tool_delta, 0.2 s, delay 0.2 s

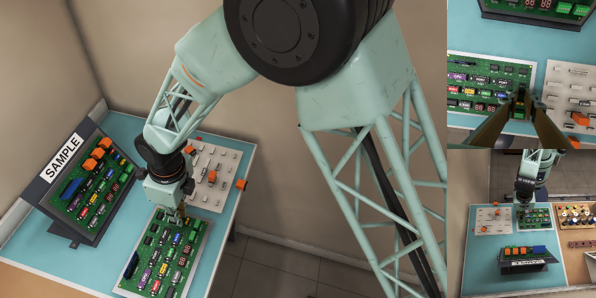R -139 861 453, 0 100 1, 31 0 95, 18. Camera 907, -1 77 64, 100 1 0

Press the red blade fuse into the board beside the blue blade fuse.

R500500497500501500515
